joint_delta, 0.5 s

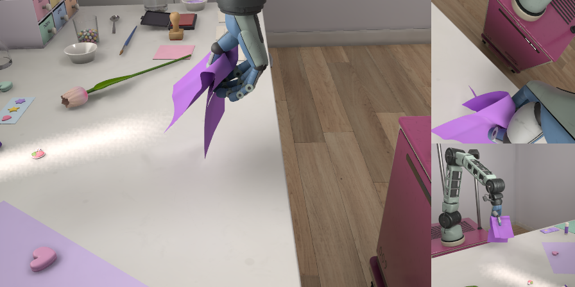R joints -41 11 -23 111 6 57 -166, 764 101 881, 63 4 -78, -78 -1 -63, 0, tips 14 23 103, 18 35 103, 4 35 104, -10 43 101, -23 56 91. Camera 732 734 1182, 6 -84 -54, -100 -4 -4

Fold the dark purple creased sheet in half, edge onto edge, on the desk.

R539561507428516480466500t501516495i498493496m500497498r500500500l500501500
